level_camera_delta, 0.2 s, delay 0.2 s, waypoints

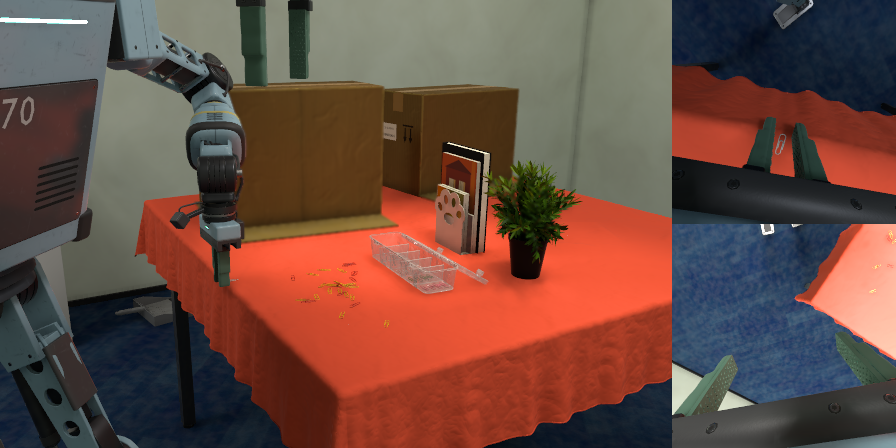R -60 36 700, 0 100 0, 29 0 96, 110. L -226 459 1196, -1 100 -1, -47 1 88, 20. Camera 469, 0 28 96, 100 0 0

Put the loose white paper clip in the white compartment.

R501500500500500500500 L500500500500498500488
